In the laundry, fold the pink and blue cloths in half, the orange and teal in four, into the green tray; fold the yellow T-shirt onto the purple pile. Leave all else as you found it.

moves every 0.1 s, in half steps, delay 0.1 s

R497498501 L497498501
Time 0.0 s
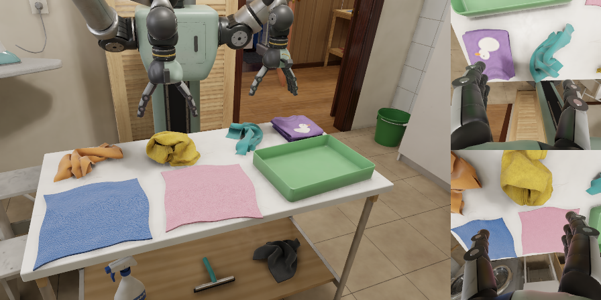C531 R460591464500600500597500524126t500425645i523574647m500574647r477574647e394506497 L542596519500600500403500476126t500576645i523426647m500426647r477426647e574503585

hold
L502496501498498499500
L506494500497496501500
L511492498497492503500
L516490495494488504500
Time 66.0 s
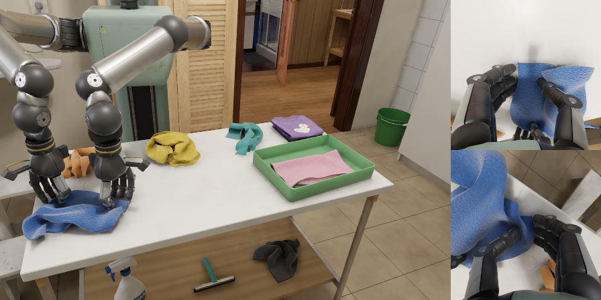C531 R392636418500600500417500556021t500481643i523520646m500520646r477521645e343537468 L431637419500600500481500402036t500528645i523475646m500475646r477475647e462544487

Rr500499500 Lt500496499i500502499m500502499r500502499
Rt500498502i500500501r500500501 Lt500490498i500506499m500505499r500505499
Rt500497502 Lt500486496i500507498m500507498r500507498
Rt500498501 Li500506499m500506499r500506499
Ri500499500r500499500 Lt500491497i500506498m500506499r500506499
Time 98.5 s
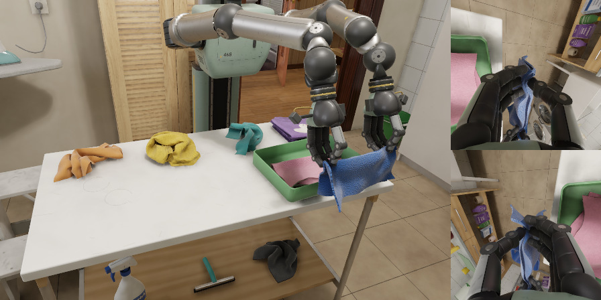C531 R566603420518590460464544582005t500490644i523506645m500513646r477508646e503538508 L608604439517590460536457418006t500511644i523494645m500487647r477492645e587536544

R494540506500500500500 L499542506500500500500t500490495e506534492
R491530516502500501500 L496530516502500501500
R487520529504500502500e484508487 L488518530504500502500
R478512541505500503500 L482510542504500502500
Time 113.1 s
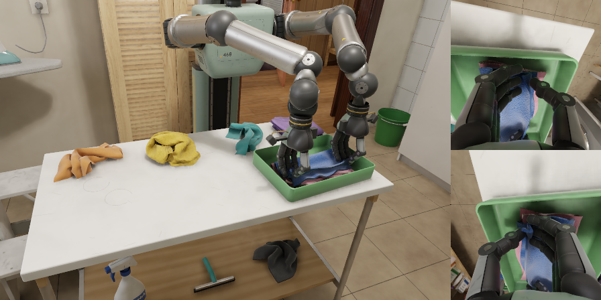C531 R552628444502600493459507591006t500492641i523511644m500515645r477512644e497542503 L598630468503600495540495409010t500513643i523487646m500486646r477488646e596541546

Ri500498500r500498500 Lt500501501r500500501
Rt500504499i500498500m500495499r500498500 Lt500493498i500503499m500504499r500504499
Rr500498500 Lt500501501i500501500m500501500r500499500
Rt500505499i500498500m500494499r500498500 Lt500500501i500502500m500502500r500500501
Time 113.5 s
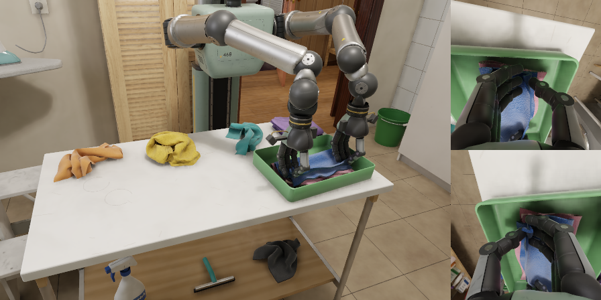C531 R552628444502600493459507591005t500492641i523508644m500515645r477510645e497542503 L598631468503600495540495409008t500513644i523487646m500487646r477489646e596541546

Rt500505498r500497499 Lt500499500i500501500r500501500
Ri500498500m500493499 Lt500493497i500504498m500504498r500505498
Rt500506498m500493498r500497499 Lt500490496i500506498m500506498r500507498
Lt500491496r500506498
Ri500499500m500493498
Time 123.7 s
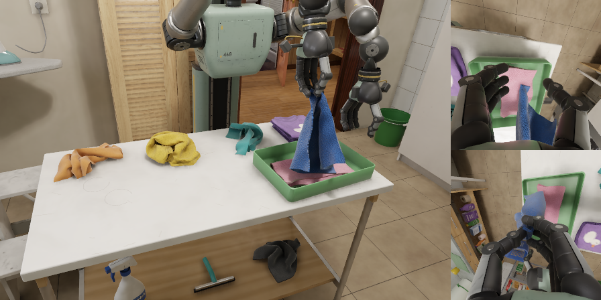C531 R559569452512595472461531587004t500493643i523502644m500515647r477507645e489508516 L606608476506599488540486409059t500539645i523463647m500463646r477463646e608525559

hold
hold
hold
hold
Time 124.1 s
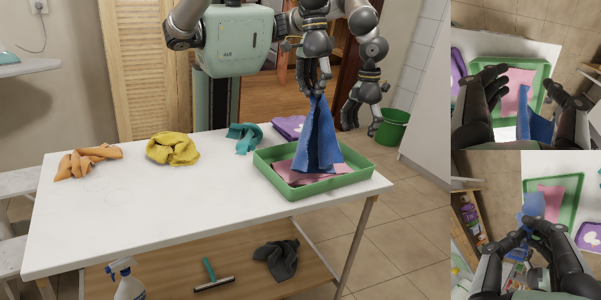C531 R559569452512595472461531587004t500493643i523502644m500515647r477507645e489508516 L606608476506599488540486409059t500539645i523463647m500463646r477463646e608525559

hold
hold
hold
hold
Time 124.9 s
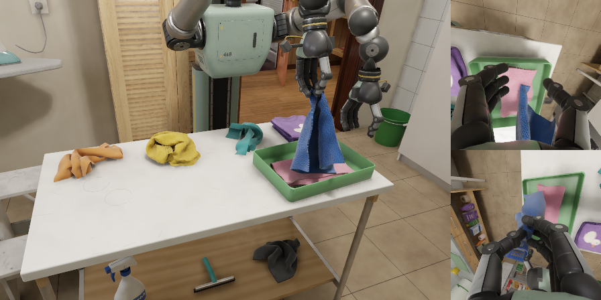C531 R559569452512595472461531587004t500493643i523502644m500515647r477507645e489508516 L606608476506599488540486409059t500539645i523463647m500463646r477463646e608525559

hold
hold
hold
hold
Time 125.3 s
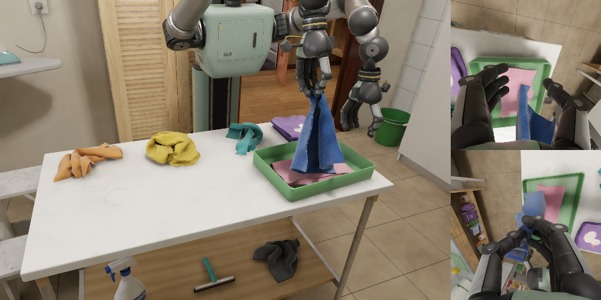C531 R559569452512595472461531587004t500493643i523502644m500515647r477507645e489508516 L606608476506599488540486409059t500539645i523463647m500463646r477463646e608525559

hold
hold
hold
hold
R495488504500496500500 L501492507498500504500
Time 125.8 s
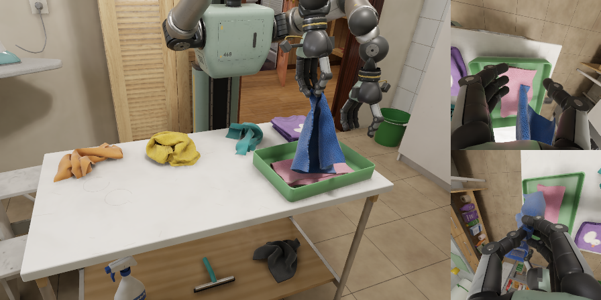C531 R559569452512595472461531587004t500493643i523502644m500515647r477507645e489508516 L606608476506599488540486409059t500539645i523463647m500463646r477463646e608525559

R494476508500492500500 L504484514494500511500
R492462514500486500500 L509474521492502519500
R492458519499482502500 L512472525490502522500
R491464516499480502500 L509476521490502522500
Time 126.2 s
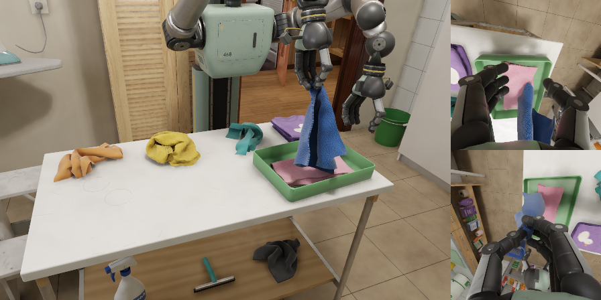C531 R558563454514595473454531583004t500493643i523502644m500515647r477506645e488506518 L607604478496599483541487410059t500539645i523463647m500463646r477463646e614524564

R492476511499478502500 L505482516492502519500
R491486509500476500500 L500486509495500513500
R490492510498476499500 L496488507497500510500
R490494510498474499500 L496490507498500508500
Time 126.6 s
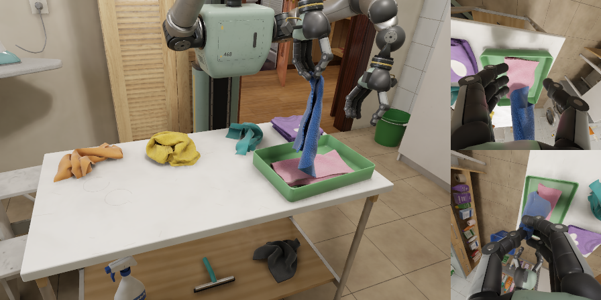C531 R557559456517595475442531575004t500493643i523502644m500515647r477506645e485502519 L608601481484596479542487410059t500539645i523463647m500463646r477463646e623525572

R492494511498474499500 L496488507499500506500
R494494511498474499500 L497490505497502505500
R493494510500474500500 L499490506497502505500
R493496510500474500500 L499492506499500506500
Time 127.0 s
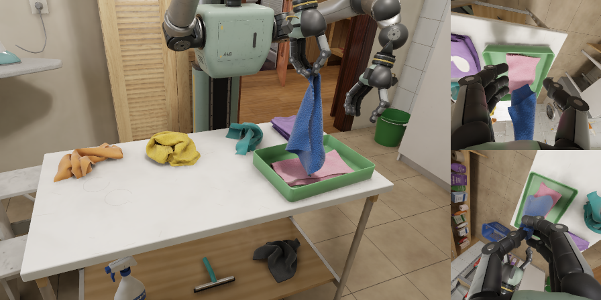C531 R556558458523595477427532560003t500494643i523502644m500515647r477506645e478501518 L607599482479595477542488410059t500539645i523463647m500463646r477463646e625526575

R493496510498474499500 L497492505499500506500
R494496508498474499500 L496494503497500505500
R494496508498474499500 L498494504497500505500
R494496506498474499500 L498494504496500507500
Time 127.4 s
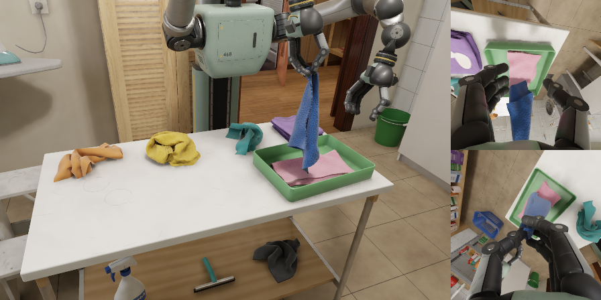C531 R555557460527594481416533544003t500494643i523502644m500515647r477506645e474500518 L607597483474594476542488410059t500539645i523463647m500463646r477463646e627527577

R494496506497474501500 L496494503496502507500
R494498506497474501500 L498496504499502506500
R495498504498476499500 L498496504499500506500
R495498504500480500500
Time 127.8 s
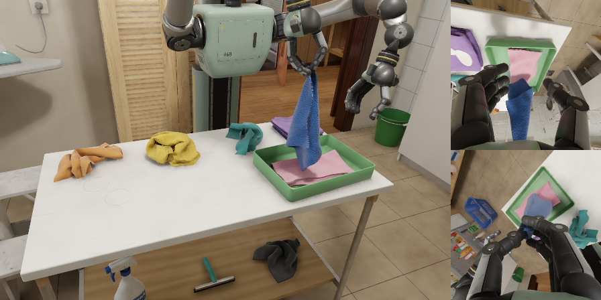C531 R555557461530594485409533526003t500494643i523502644m500515647r477506645e471499518 L607597483469592475542489410059t500539645i523463647m500463646r477463646e629528578

R496498503500486500500 L496498503498500504500
hold
R496500503500498500500
hold
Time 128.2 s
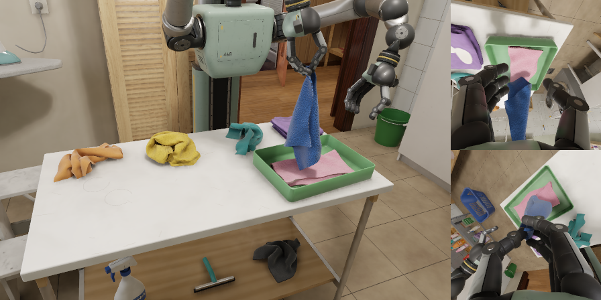C531 R555557461531594488407533518003t500494643i523502644m500515647r477506645e470499517 L607597483467591474543489410059t500539645i523463647m500463646r477463646e630529579

hold
hold
hold
R499498502
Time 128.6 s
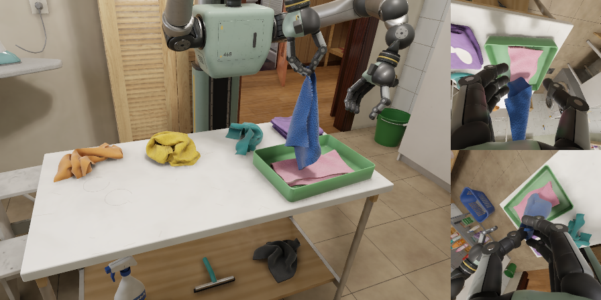C531 R555557461531594488407533517003t500494643i523502644m500515647r477506645e470499517 L607597483467591474543489410059t500539645i523463647m500463646r477463646e630529579

hold
hold
hold
hold
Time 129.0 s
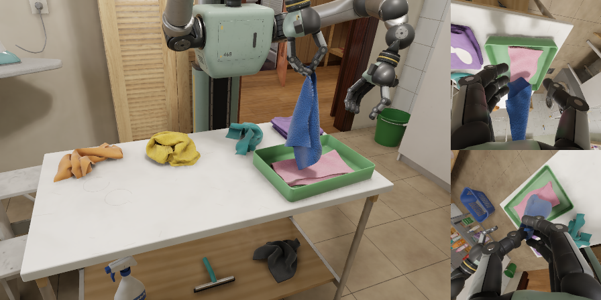C531 R555557461531594488407533517003t500494643i523502644m500515647r477506645e471499517 L607597483467591474543489410059t500539645i523463647m500463646r477463646e630529579

hold
hold
hold
hold
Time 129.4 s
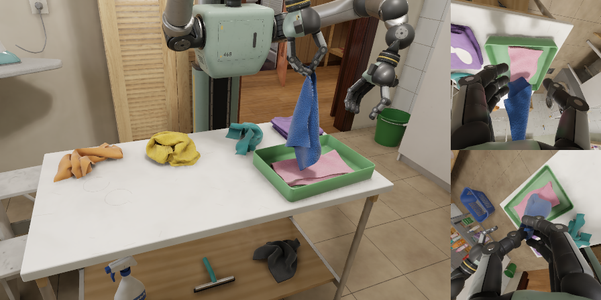C531 R555557461531594488407533517003t500494643i523502644m500515647r477506645e471499517 L607597483467591474543489410059t500539645i523463647m500463646r477463646e630529579

hold
hold
hold
hold
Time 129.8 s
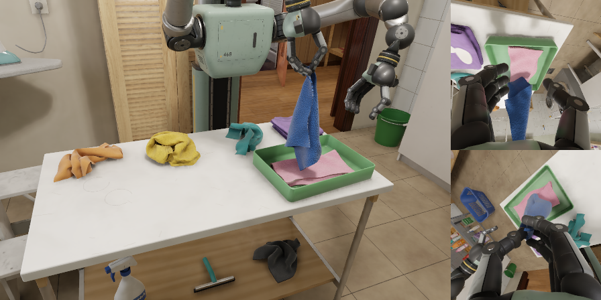C531 R555557461531594488407533517003t500494643i523502644m500515647r477506645e471499517 L607597483467591474543489410059t500539645i523463647m500463646r477463646e630529579

hold
hold
hold
hold
hold
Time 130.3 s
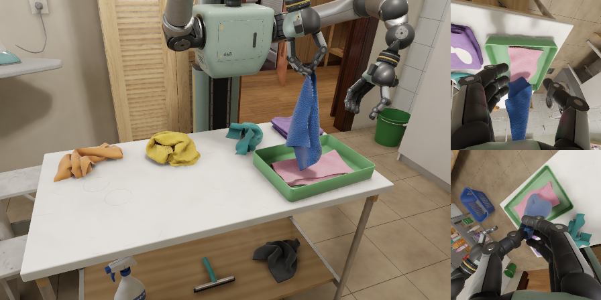C531 R555557461531594488407533517003t500494643i523502644m500515647r477506645e471499517 L607597483467591474543489410059t500539645i523463647m500463646r477463646e630529579

hold
hold
hold
hold
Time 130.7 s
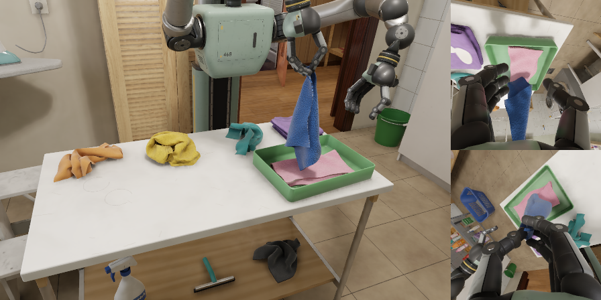C531 R555557461531594488407533517003t500494643i523502644m500515647r477506645e471499517 L607597483467591474543489410059t500539645i523463647m500463646r477463646e630529579

hold
hold
hold
hold
hold
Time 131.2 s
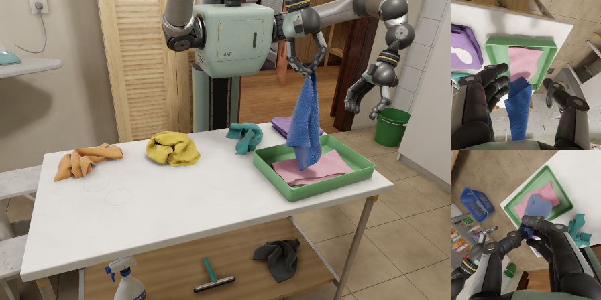C531 R555557461531594488407533517003t500494643i523502644m500515647r477506645e471499517 L607597483467591474543489410059t500539645i523463647m500463646r477463646e630529579

hold
L494496506497506494500
L488496509492512489500t500499500i500501500
L483494516490516485500m500501500r500501500
L478492520488522480500
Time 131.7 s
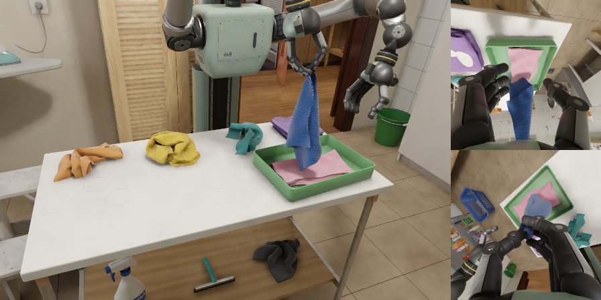C531 R555557461531594488407533517003t500494643i523502644m500515647r477506645e471499517 L606597484470591472538485409059t500539645i523463647m500463646r477463646e631528581

L473492520485524476500t500497500i500502500m500502500r500502500
L474494518485524476500t500499500m500501500r500501500
L473494517485524478500t500497500m500501500r500501500
L473494517485524478500t500494500i500503500m500503500r500503500
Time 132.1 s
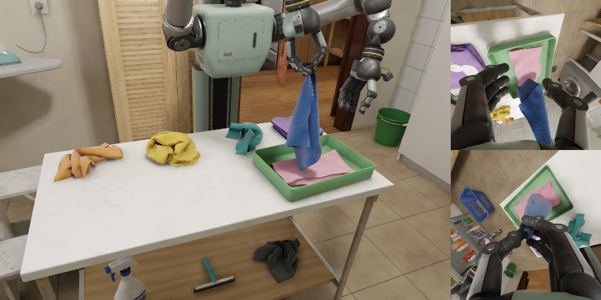C531 R555557461531594488407533517003t500494643i523502644m500515647r477506645e471499517 L602596487478592468521473406057t500538645i523464647m500464646r477464647e632525585

L473496517485524476500t500499500i500501500m500501500r500501500
L472496514485524476500t500496500i500503500m500503500r500503500e497484510
L471496512485524478500t500501500i500501500m500501500r500501500e495484509
L471496512486524479500
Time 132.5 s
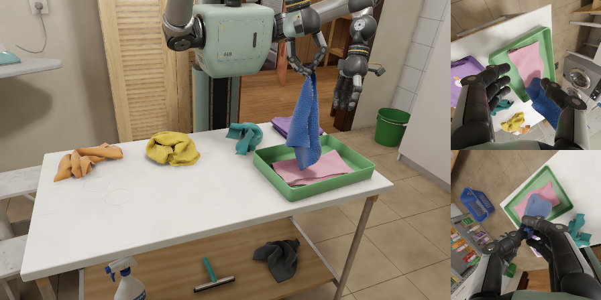C531 R555557461531594488407533517003t500494643i523502644m500515647r477506645e471499517 L596595491489591460495459409052t500535645i523466647m500465647r477465647e633522589

L471496512486526479500t500501500m500501500r500501500
L471496507485524476500t500499500i500501500
L472498505485524476500t500499500
L470500505486524479500i500502500m500502500r500502500
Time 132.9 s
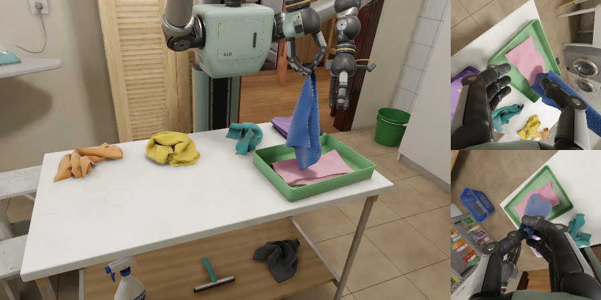C531 R555557461531594488407533517003t500494643i523502644m500515647r477506645e471499517 L590594492495587451470452417051t500535645i523467647m500466647r477466647e632520591

L471500503486524479500t500497500
L470498500486522475500t500499500
L469498499487520473500t500498500i500502500m500501500r500501500
L467500498490520472500t500499500i500501500m500501500r500501500
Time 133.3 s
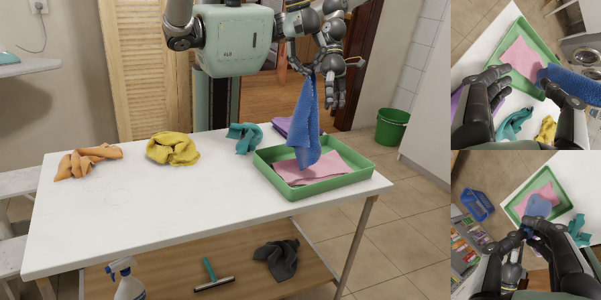C531 R555557461531594488407533517003t500494643i523502644m500515647r477506645e471499517 L585594492500582443448451430048t500533645i523468647m500468647r477468647e630518590

L467500498493520471500m500501500r500501500
L467500498491520470500t500499500i500501500m500502500r500502500
L465500497491518470500t500497500i500502500
L463500496491518470500t500499500e454476464
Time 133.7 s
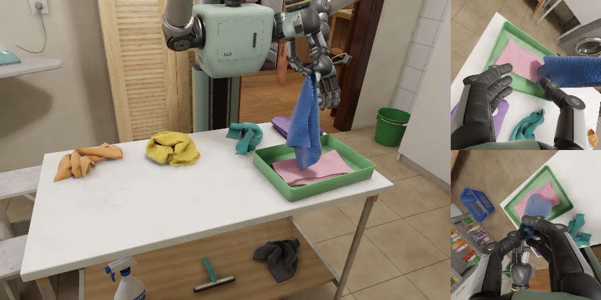C531 R555557461531594488407533517003t500494643i523502644m500515647r477506645e471499517 L578594492508577436428461443046t500533645i523469647m500469647r477469647e624514584

L462502495491518470500t500499500i500501500m500501500e451476465
L462502495491518470500t500499500i500501500m500501500r500501500
L462502495491518470500m500501500
L462502495493520471500m500502500r500502500
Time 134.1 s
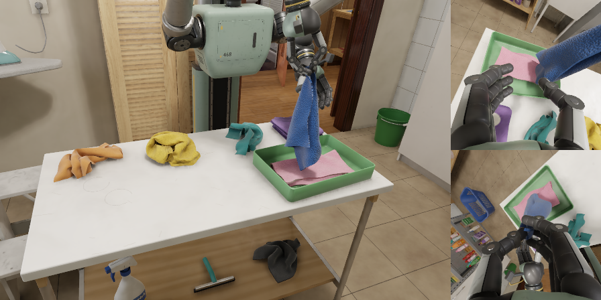C531 R555557461531594488407533517003t500494643i523502644m500515647r477506645e471499517 L570595490516569430413476457043t500531645i523471647m500470647r477470647e613508576

L462502495493520471500m500501500
L462502495490518472500t500499500i500501500m500501500
L468502496492514477500
L476502498495510484500
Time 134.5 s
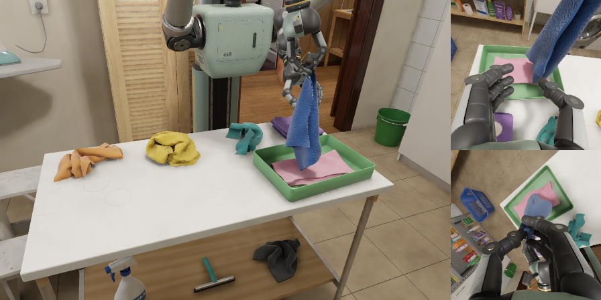C531 R555557461531594488407533517003t500494643i523502644m500515648r477506645e471499517 L562596488519561423404494471042t500531645i523471647m500471647r477472647e601506569

L487500500
L496498500499502497500
hold
L501498503
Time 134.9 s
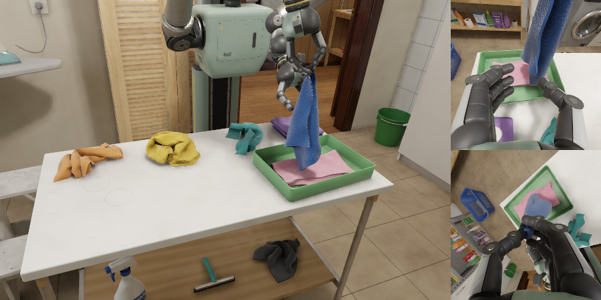C531 R554557461531594488407533517003t500494642i523502644m500515648r477506645e471499517 L559596488520558421403501476041t500530645i523472647m500472647r477472647e596505566

hold
hold
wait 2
L498502499
L496504495
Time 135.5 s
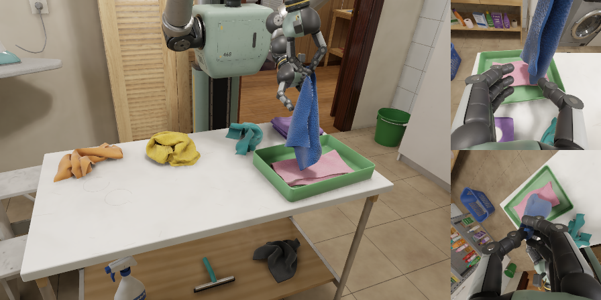C531 R555557461531594488407533517003t500494642i523502644m500515648r477506645e471499517 L559596488520558421403501476041t500530645i523472647m500472647r477472647e596505566

L492508489
L492510485
L495512484
L498508483
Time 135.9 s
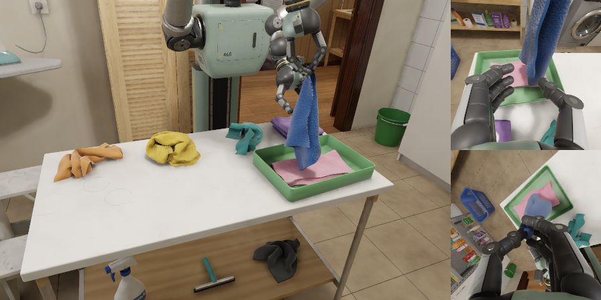C531 R554557461531594488407533518003t500494642i523502644m500515648r477506645e471499517 L558598485520558421403501476041t500530645i523472647m500472647r477472647e595507564

L501508485
L503506486
L504504484
L507504483
